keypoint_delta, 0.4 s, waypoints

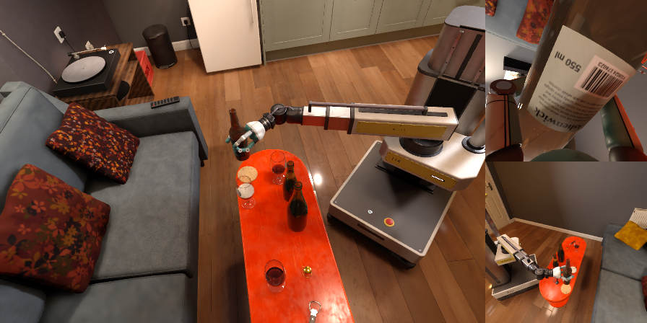R -153 886 803, -82 11 -57, 57 -1 -82, 26, tips 0 -41 145, 5 9 138, -6 10 138. Camera 1150, -10 77 63, 99 13 0

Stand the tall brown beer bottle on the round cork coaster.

R501586500508500488492500513t500535488i483484485m517483487
